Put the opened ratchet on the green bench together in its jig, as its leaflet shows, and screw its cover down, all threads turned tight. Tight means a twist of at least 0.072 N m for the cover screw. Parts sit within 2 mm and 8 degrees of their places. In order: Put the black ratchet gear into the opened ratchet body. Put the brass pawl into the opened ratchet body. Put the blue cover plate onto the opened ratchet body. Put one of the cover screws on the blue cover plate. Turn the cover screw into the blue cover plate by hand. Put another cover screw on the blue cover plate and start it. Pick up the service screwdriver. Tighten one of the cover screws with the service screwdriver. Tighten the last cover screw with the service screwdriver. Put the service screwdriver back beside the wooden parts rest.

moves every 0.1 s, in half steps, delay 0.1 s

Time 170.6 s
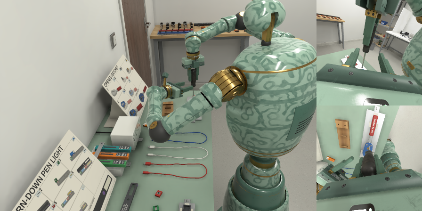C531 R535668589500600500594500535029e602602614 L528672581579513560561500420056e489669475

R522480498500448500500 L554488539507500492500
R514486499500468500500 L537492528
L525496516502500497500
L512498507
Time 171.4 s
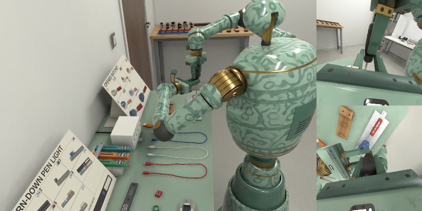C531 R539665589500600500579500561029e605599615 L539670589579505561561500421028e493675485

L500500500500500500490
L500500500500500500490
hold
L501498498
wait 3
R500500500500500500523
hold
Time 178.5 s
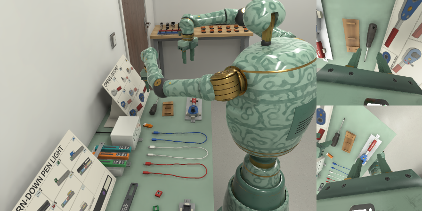C531 R531653615500600500579500561046e604597613 L476689599500600500402500519046e495648531

hold
hold
hold
hold
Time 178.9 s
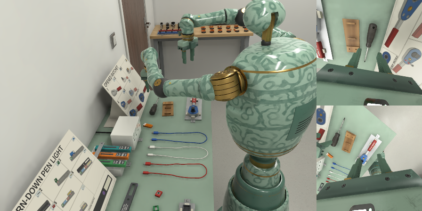C531 R531653615500600500579500561046e604597613 L476689599500600500402500519046e495648531

hold
hold
hold
hold
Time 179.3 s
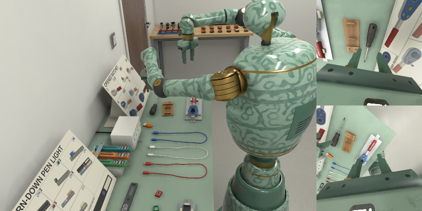C531 R531653615500600500579500561046e604597613 L476690599500600500402500519046e495648531

done
